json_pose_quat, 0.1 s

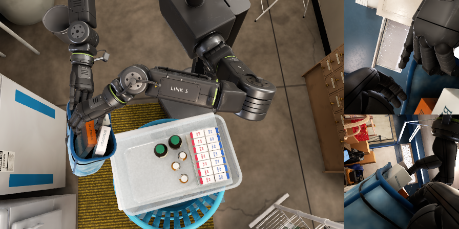R 542 157 1440, 69 39 -61, -3 85 52, 12, tips 15 22 106, 18 44 103, 4 49 102, -12 57 101, -29 100 76. L 544 242 1487, 55 32 -77, -82 34 -45, 35, tips 12 -15 104, 17 -64 105, 3 -61 105, -11 -62 103, -24 -63 92. Camera 400 470 2136, -11 -21 -97, -86 50 -1
{"right": {"position": [0.542, 0.157, 1.440], "rotation": [0.360, 0.088, 0.893, 0.255], "gripper": 0.012, "thumb": [0.015, 0.022, 0.106], "index": [0.018, 0.044, 0.103], "middle": [0.004, 0.049, 0.102], "ring": [-0.012, 0.057, 0.101], "little": [-0.029, 0.100, 0.076]}, "left": {"position": [0.544, 0.242, 1.487], "rotation": [0.337, -0.571, 0.747, -0.044], "gripper": 0.035, "thumb": [0.012, -0.015, 0.104], "index": [0.017, -0.064, 0.105], "middle": [0.003, -0.061, 0.105], "ring": [-0.011, -0.062, 0.103], "little": [-0.024, -0.063, 0.092]}}

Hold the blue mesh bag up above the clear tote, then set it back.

{"right": {"position": [0.539, 0.164, 1.439], "rotation": [0.345, 0.089, 0.896, 0.265], "gripper": 0.000, "thumb": [0.015, 0.036, 0.102], "index": [0.018, 0.043, 0.103], "middle": [0.003, 0.045, 0.099], "ring": [-0.011, 0.053, 0.099]}, "left": {"position": [0.517, 0.249, 1.525], "rotation": [0.338, -0.571, 0.747, -0.044], "gripper": 0.032, "thumb": [0.012, -0.017, 0.104], "index": [0.018, -0.062, 0.105], "ring": [-0.010, -0.062, 0.103], "little": [-0.023, -0.063, 0.092]}}
